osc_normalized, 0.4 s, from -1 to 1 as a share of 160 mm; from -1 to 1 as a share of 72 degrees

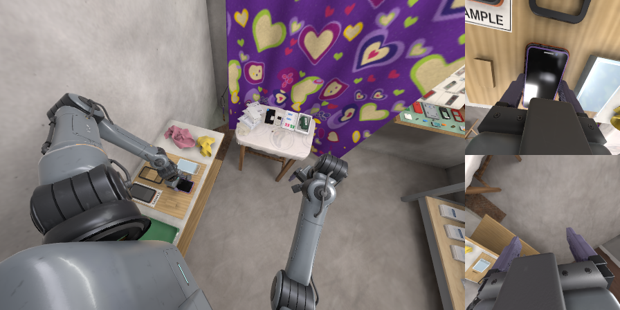R 535 19 286, 0 0 -100, 0 -100 0, 94. L 125 466 32, -2 3 -100, 83 56 0, 70. Base. Camera 200 51 911, 29 37 -88, 79 -61 0

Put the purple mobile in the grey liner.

[0.000, 0.000, 0.000, 0.000, 0.000, 0.000, -1.00, 0.001, -0.001, -0.017, -0.016, -0.010, 0.000, -0.42, 0.000, 0.000, 0.000]
